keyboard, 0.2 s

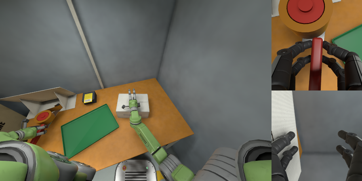R -34 615 508, -14 6 99, 0 -100 6, 90, tips 18 -53 147, 18 53 147, -18 53 147, -18 -53 147. L -688 682 236, -15 83 54, 99 10 11, 15, tips 18 16 145, 18 -15 146, -18 -15 146, -18 15 145. Base. Head 0 48. Camera 807, 0 74 67, 100 0 0

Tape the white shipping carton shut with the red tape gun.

L> d42 r23 w33 i1 e9 j4 x15
